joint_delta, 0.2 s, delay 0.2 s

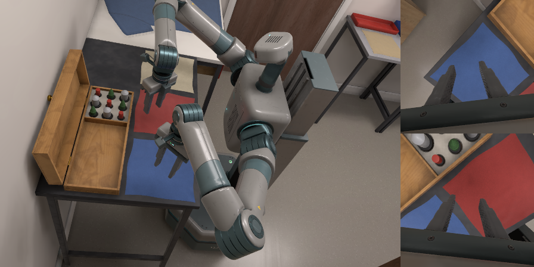R joints 120 11 -93 109 -65 87 -38, 459 35 110, 6 -4 -100, -72 -69 -1, 51. L joints 135 64 -101 133 -63 99 -60, 401 326 134, 10 5 -99, 79 -61 5, 51. Torso joints 463. Base. Camera 510 915 1054, -19 -62 -76, -97 2 23

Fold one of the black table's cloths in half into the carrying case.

R524452477495532449695500 L499520472493498503629503 B500500500
